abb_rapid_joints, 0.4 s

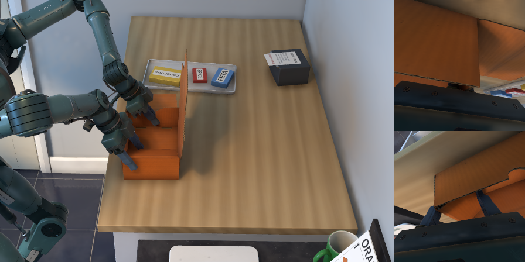R joints 126 20 -128 112 -98 55 -77, 490 -76 65, 49 0 -87, 15 99 8, 71. L joints 113 31 -123 109 -113 58 -92, 534 126 32, 54 1 -84, -2 100 0, 2. Torso joints 357. Base. Camera 627 -1321 1187, 2 77 -64, 100 0 3
T_ROB_R: MoveAbsJ [125.9,19.8,-128.0,112.3,-98.2,54.7,-77.2], vmax, fine, tool0;
T_ROB_R: g_MoveTo 70.9;
T_ROB_L: MoveAbsJ [113.2,30.6,-123.3,108.7,-113.0,58.2,-92.0], vmax, fine, tool0;
T_ROB_L: g_MoveTo 2.4;
Set_torso [356.5];
Set_base [0.0,0.0,0.0];

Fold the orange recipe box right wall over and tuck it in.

T_ROB_R: MoveAbsJ [120.4,18.0,-127.3,102.6,-88.6,54.2,-99.7], vmax, fine, tool0;
T_ROB_R: g_MoveTo 69.6;
T_ROB_L: MoveAbsJ [112.3,30.5,-124.0,109.3,-116.2,57.8,-89.6], vmax, fine, tool0;
T_ROB_L: g_MoveTo 0.0;
Set_torso [355.6];
Set_base [0.1,0.0,0.0];
